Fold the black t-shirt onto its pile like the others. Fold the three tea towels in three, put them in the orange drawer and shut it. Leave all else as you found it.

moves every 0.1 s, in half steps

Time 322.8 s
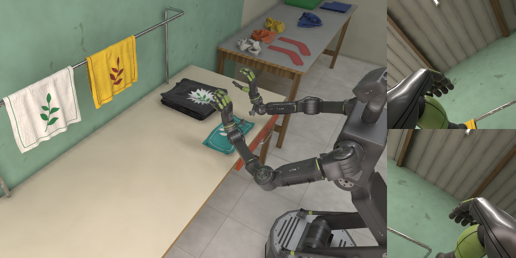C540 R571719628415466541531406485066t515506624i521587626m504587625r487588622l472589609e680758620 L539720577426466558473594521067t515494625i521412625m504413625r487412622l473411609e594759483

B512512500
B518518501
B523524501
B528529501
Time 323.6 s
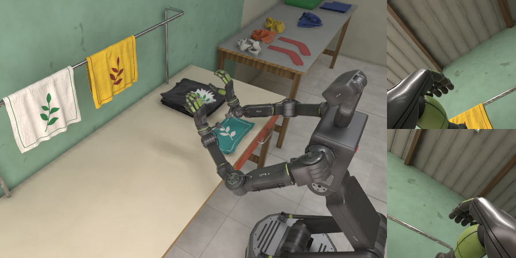C540 R535719619415466541531406485066t515506624i521587626m504587625r487588622l472589609e647758612 L503720568426466558473594521067t515494625i521412625m504413625r487412622l473411609e562759475

B545547501
B547548501
L504496499500500500500 B549550501
B548550502
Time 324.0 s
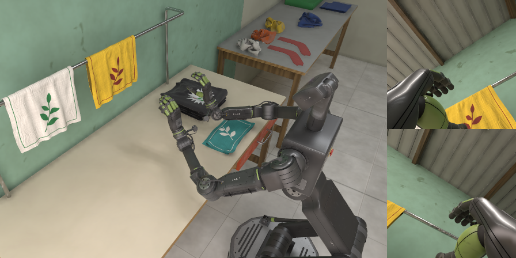C540 R505719611415466541530406485066t515506624i521587626m504587625r487588622l472589609e618758605 L473720560426466557473594521067t515494625i521412625m504413625r487412622l473411609e533759467

B547549502
B546548501
B544545501
B541542501
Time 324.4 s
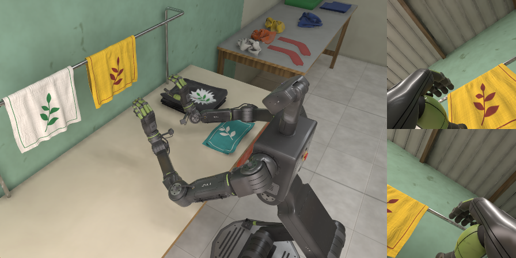C540 R476719603415466540530406485066t515506624i521587626m504587625r487588622l472589609e589758598 L445720552425466557473594521067t515494625i521412625m504413625r487412622l473411609e504759459

B538539501
B533535501
B529530501
B524525501
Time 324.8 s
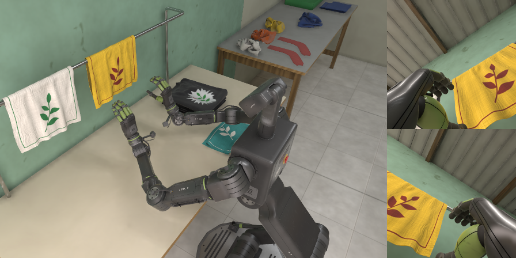C540 R456719597415466540531406485066t515506624i521587626m504587625r487588622l472589609e567758592 L425720546425466557473594521067t515494625i521412625m504413625r487412622l473411609e483759453

B518519500
B513513500
B507507500
hold
